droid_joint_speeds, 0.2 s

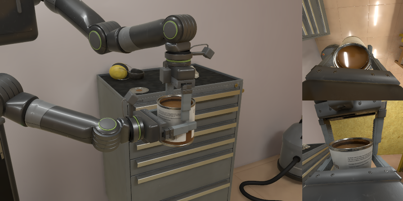R joints 36 -11 42 99 -41 -110, 685 100 97, 57 82 0, 82 -57 0, 110. L joints 61 -3 44 6 -102 60, 681 94 128, -1 0 -100, 69 -72 0, 101. Torso joints 915. Camera 932 -539 395, -43 83 -34, 89 46 -1

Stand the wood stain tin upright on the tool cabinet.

[-0.11, 0.02, 0.20, -0.13, -0.03, 0.15, 0.00, 0.00, 0.00, 0.01, 0.00, 0.00, 0.00, 0.22, 0.000]
